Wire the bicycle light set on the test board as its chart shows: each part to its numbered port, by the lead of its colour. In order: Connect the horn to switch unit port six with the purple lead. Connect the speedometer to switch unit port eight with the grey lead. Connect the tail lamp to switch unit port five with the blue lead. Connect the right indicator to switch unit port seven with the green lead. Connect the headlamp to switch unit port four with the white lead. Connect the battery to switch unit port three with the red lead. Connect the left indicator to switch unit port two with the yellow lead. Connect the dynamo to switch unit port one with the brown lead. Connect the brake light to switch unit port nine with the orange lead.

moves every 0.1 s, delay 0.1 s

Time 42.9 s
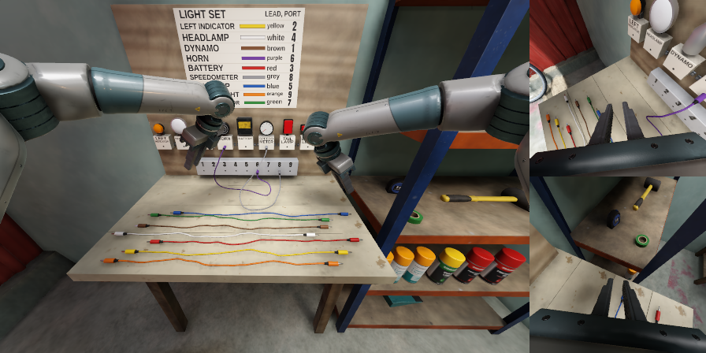C531 R573589374555582514525500403022e603509315 L436572384447582523540499592022e405508315

R495528478500522499500 L466536464499473500500
R495525483500517500500 L470544466500475500500
R496519489 L475547470500479500500
R498512493500505500500 L483546477500484500500
L491544485
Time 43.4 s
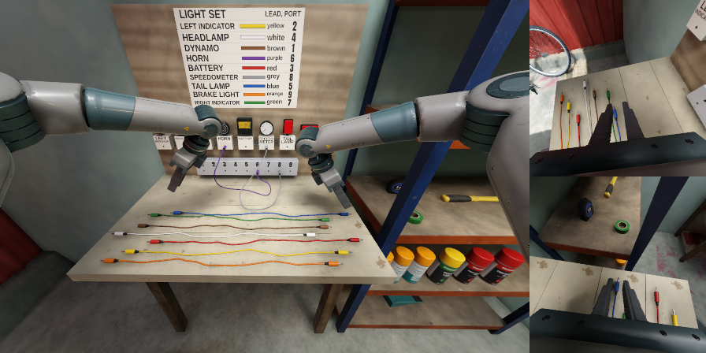C531 R572599367557582500500500400022e599514320 L423587371443582505507500600022e398512314

L496538492
L499529496
L500518498500499500500
hold
L500503499
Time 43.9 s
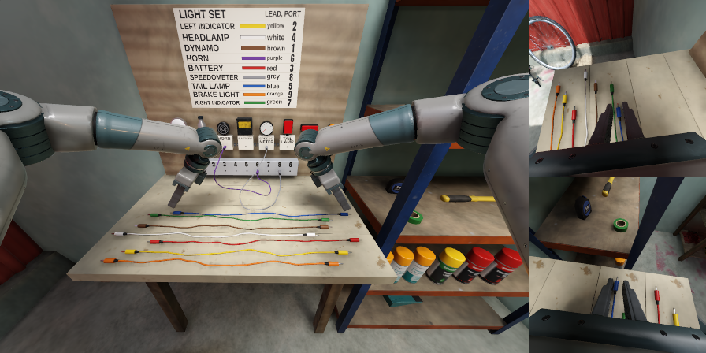C531 R572601367557582500499500400022e598515321 L422600368443582501501500600022e396520317

hold
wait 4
R501499499 L501499499
L502499499
hold
R501499500
